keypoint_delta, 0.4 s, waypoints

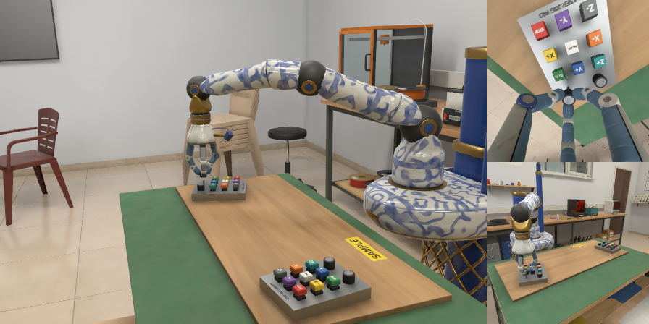R -137 383 1369, -1 100 1, -79 0 -61, 15, tips 0 -14 146, 15 8 146, -14 8 146. Base. Camera 462, -1 25 97, 100 4 0

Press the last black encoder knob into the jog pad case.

R499516502490500489513500507t500518490i477487485m523487485 B500500500
